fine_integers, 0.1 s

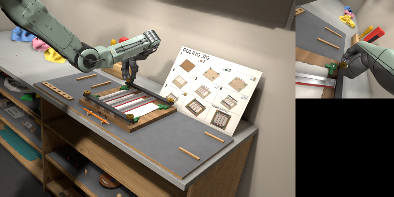R 725 16 840, -1 -1 -100, 29 96 -2, 24, tips 19 34 149, 31 77 150, 8 78 150, -13 48 79. Base. Camera -349 -937 1406, 72 55 -42, 64 -76 12
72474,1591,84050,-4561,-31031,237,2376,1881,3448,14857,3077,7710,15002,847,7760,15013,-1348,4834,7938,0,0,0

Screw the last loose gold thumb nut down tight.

72419,1672,83997,-8615,-30141,222,693,2091,4533,14593,2971,7039,14827,748,7076,14730,-1348,4833,7593,20,1,-1
